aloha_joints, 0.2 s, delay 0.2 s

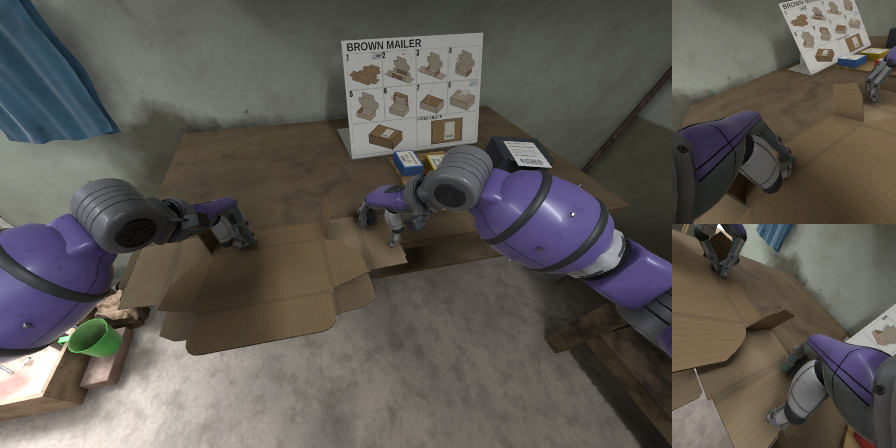R joints 66 52 -41 117 51 -69 19, 506 -173 837, 1 0 -100, 87 49 0, 58, tips 15 11 124, 21 83 125, 4 84 125, -12 84 122. L joints 72 46 -47 115 50 -66 47, 520 98 853, -6 -31 -95, -97 22 -1, 0, tips 17 -43 117, 25 -50 126, 6 -34 117, -12 -50 117. Torso joints 367. Base. Camera 179 -15 1245, 66 -13 -74, -19 -98 0
[1.258, 0.807, -0.823, 2.008, 0.869, -1.151, 0.815, 0.00, 0.017, -0.043, 0.117, 0.025, -0.050, 0.126, 0.006, -0.034, 0.117, -0.012, -0.050, 0.117, 1.151, 0.910, -0.707, 2.045, 0.895, -1.201, 0.330, 0.60, 0.015, 0.011, 0.124, 0.021, 0.083, 0.125, 0.004, 0.084, 0.125, -0.012, 0.084, 0.122, 0.367, 0.000, 0.000, 0.000]

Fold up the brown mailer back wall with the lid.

[1.287, 0.815, -0.783, 1.942, 1.027, -1.115, 0.716, 0.00, 0.015, -0.038, 0.119, 0.025, -0.050, 0.126, -0.003, -0.053, 0.128, -0.013, -0.058, 0.121, 1.122, 0.911, -0.714, 2.034, 0.872, -1.169, 0.331, 0.61, 0.018, 0.011, 0.124, 0.021, 0.083, 0.125, 0.004, 0.085, 0.126, -0.012, 0.084, 0.122, 0.366, 0.000, 0.000, 0.000]
